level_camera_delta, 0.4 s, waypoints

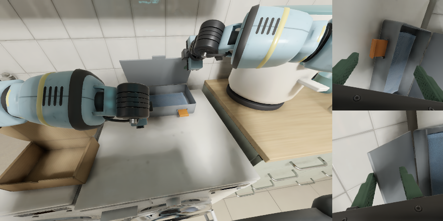R 94 184 533, -12 56 82, 7 83 -55, 43. L -103 306 328, -15 73 66, -10 -68 73, 101. Base. Head -7 43. Camera 426, 0 68 73, 100 0 0

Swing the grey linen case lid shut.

R509564444499500500499 L500501501500500500500 B500500500 E500500
